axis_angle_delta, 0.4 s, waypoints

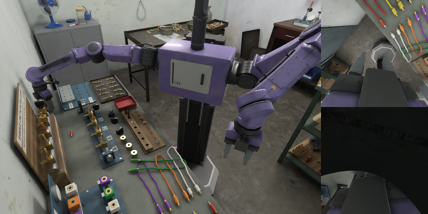R 385 -760 867, 0 0 -100, -19 -98 0, 42. L 455 270 1035, -1 0 -100, 0 -100 0, 50. Base. Camera 920 224 1548, -72 -34 -61, -43 90 -1

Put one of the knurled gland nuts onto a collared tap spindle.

right position: 0.0 0.0 -0.5; rotation: -0.20 -0.97 -0.12 0.2
left position: 0.0 0.0 0.0
base: 0.0 0.0 0.0
